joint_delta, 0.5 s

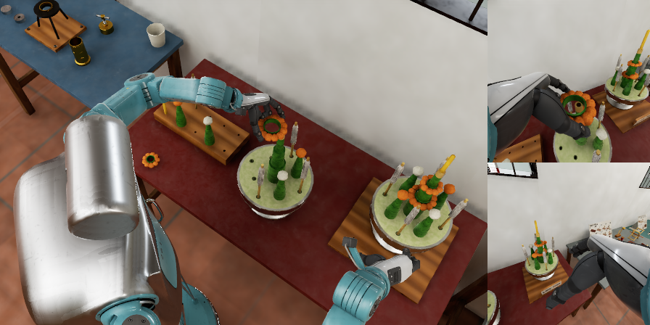R joints 78 52 -49 98 -112 73 -112, 573 -236 552, 17 55 -82, 96 -29 0, 96, tips 15 -12 123, 21 106 124, 4 106 125. L joints 43 49 -28 127 38 -89 89, 500 231 446, 30 -46 -83, -84 -53 -1, 55, tips 19 2 124, 22 -95 126, 5 -40 64. Torso joints 439. Camera 165 -466 1533, 18 48 -86, 94 -33 1

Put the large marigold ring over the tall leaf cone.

R499500499500499500501500t500500500 L438577547482542582475485t500495501i500505501m500500500
